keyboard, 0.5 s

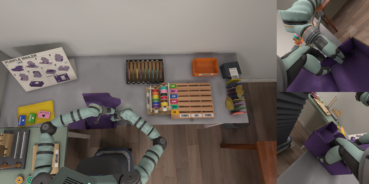R -182 1379 169, -3 100 0, -99 -3 -11, 3, tips 13 33 102, 14 49 103, 4 48 103. L -204 1321 213, -5 100 4, -99 -4 -16, 25, tips 13 -20 104, 17 -57 105, 3 -58 105. Base. Camera 2206, -1 96 27, 100 1 0

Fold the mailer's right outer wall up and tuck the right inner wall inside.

R> x3 L> a3 f7
